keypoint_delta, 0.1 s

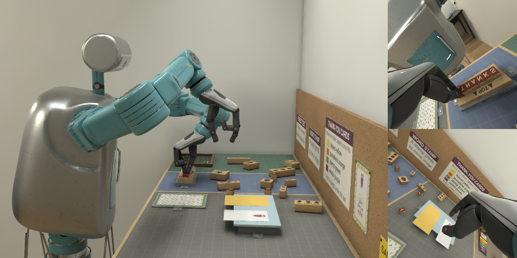R 82 210 1165, 0 100 0, 99 0 -11, 17, tips 15 24 124, 16 69 126, 6 44 74. L -31 371 1436, -1 100 0, 100 1 9, 0, tips 15 -38 125, 17 -50 125, 6 -43 71. Base. Camera 1276, 0 16 99, 100 0 0

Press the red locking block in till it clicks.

R502501500495500501504500500t500500500i500500500m500500500 L503516498501500500501500500t500496499i500499500m500500501 B500500500
